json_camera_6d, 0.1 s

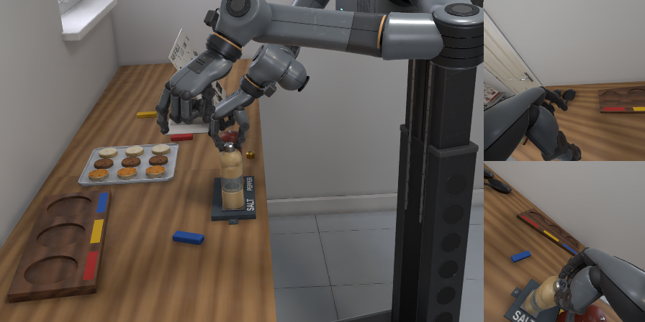R -29 -42 1517, 6 91 41, -100 5 3, 20, tips 17 28 123, 25 68 125, 6 61 124, -14 43 56. L -98 -70 1126, -6 83 55, 77 -31 55, 46, tips 17 -4 124, 27 -88 125, 6 -44 75, -13 -40 66. Base. Camera 1610, -6 -91 -41
{"right": {"position": [-0.029, -0.042, 1.517], "rotation": [-0.005, 0.412, -0.911, -0.998, 0.048, 0.027], "gripper": 0.020, "thumb": [0.017, 0.028, 0.123], "index": [0.025, 0.068, 0.125], "middle": [0.006, 0.061, 0.124], "ring": [-0.014, 0.043, 0.056]}, "left": {"position": [-0.098, -0.070, 1.126], "rotation": [-0.632, -0.464, 0.621, 0.772, -0.310, 0.554], "gripper": 0.046, "thumb": [0.017, -0.004, 0.124], "index": [0.027, -0.088, 0.125], "middle": [0.006, -0.044, 0.075], "ring": [-0.013, -0.040, 0.066]}, "base": [0.000, 0.000, 0.000]}

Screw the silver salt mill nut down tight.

{"right": {"position": [-0.030, -0.042, 1.517], "rotation": [0.339, 0.370, -0.865, -0.939, 0.185, -0.289], "gripper": 0.024, "thumb": [0.017, 0.027, 0.123], "index": [0.025, 0.070, 0.125], "middle": [0.006, 0.065, 0.124], "ring": [-0.013, 0.042, 0.056]}, "left": {"position": [-0.098, -0.070, 1.127], "rotation": [-0.632, -0.463, 0.621, 0.772, -0.310, 0.554], "gripper": 0.046, "thumb": [0.017, -0.003, 0.124], "index": [0.027, -0.088, 0.125], "middle": [0.006, -0.044, 0.075], "ring": [-0.013, -0.040, 0.067]}, "base": [0.000, 0.000, 0.000]}
